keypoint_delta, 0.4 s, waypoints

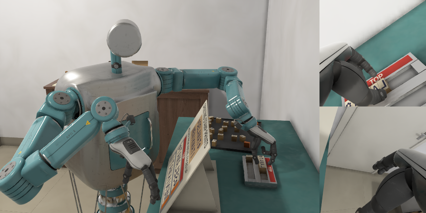R -65 473 732, 0 100 0, 71 0 -71, 96, tips 15 -12 123, 21 106 124, 4 106 125. L 372 594 1077, -5 98 -20, -98 -1 19, 17, tips 15 -24 124, 15 -69 125, 6 -44 69. Base. Camera 650, -1 32 95, 100 3 0

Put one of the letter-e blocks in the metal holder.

R500500500 L499484608495504543491504510t500500500i500501500m500500504
